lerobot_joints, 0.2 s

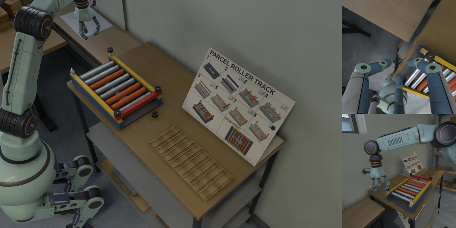R joints -50 20 72 -10 80 127, 374 393 164, 1 0 -100, 25 -97 0, 39, tips 0 -28 146, 24 14 147, -24 14 146. Torso joints 89. Base. Camera 155 -1009 1108, 28 60 -75, 90 -43 0
{"j1.pos": -50.1, "j2.pos": 20.1, "j3.pos": 71.6, "j4.pos": -10.2, "j5.pos": 79.7, "j6.pos": 126.8, "grip.pos": 28, "thumb_x.pos": 0.0, "thumb_y.pos": -27.6, "thumb_z.pos": 146.3, "index_x.pos": 24.1, "index_y.pos": 13.9, "index_z.pos": 146.6, "middle_x.pos": -24.1, "middle_y.pos": 13.7, "middle_z.pos": 146.4, "t1.pos": 88.6, "forward.pos": 0.0, "left.pos": 0.0, "turn_left.pos": 0.0}

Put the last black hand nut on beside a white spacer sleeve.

{"j1.pos": -47.0, "j2.pos": 16.8, "j3.pos": 74.5, "j4.pos": -9.6, "j5.pos": 79.5, "j6.pos": 112.2, "grip.pos": 28, "thumb_x.pos": 0.0, "thumb_y.pos": -27.1, "thumb_z.pos": 146.5, "index_x.pos": 24.0, "index_y.pos": 13.5, "index_z.pos": 146.8, "middle_x.pos": -24.1, "middle_y.pos": 13.8, "middle_z.pos": 146.3, "t1.pos": 88.6, "forward.pos": 0.0, "left.pos": 0.0, "turn_left.pos": 0.0}
